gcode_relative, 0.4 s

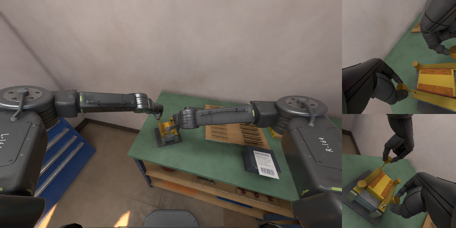R 504 -29 984, 4 -1 -100, 96 26 3, 6, tips 13 26 104, 13 52 105, 6 38 54, -9 36 48, -18 34 44. L 576 67 984, 3 0 -100, -87 50 -3, 5, tips 13 -26 104, 13 -50 105, 6 -38 53, -8 -36 47, -19 -35 42. Base. Head 0 46. Camera 136 0 1465, 69 0 -72, 0 -100 0

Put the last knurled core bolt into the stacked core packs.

T1 G91 G1 X-0.5 Y0.1 Z-10.1 A0.0 B0.0 C0.0 S0.0
T2 G91 G1 X-0.8 Y0.1 Z-9.6 A0.0 B0.0 C0.0 S0.0
